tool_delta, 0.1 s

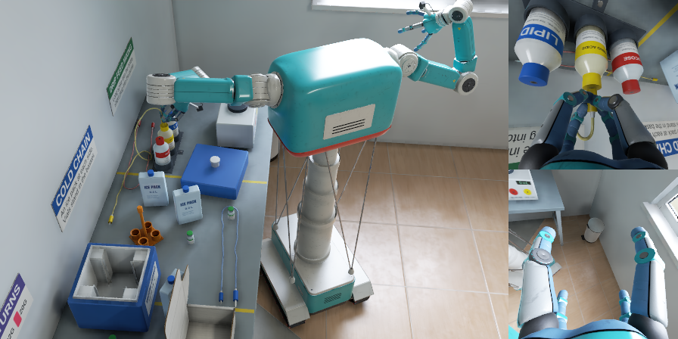R 623 1075 1858, -56 67 49, 80 29 52, 126, tips 0 -73 123, 72 0 123, 0 72 123, -72 0 123. L -337 1318 1606, -61 77 -19, 71 43 -56, 5, tips 0 1 120, 7 0 121, 0 -17 122, -14 0 121. Base. Camera 1485, 0 70 71, 100 0 0

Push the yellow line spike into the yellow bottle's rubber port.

R501499501500500500500r500500500 L503503511499500500495t500484488i474500479m503529480r526497482 B500500500
